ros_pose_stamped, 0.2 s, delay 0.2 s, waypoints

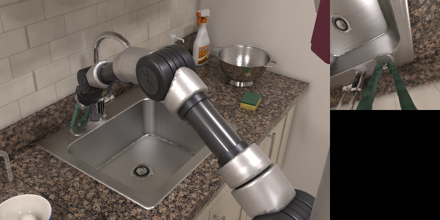R 809 -151 244, 49 -12 -86, 24 97 0, 18. Camera -66 568 977, 50 -69 -52, -80 -59 2
pose: {position: {x: 0.8091, y: -0.1505, z: 0.2438}, orientation: {x: 0.116, y: 0.958, z: -0.034, w: 0.261}}
gripper: {position: 0.0184}

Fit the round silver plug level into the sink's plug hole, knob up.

pose: {position: {x: 0.7425, y: -0.2120, z: 0.2238}, orientation: {x: 0.136, y: 0.955, z: -0.040, w: 0.260}}
gripper: {position: 0.0001}
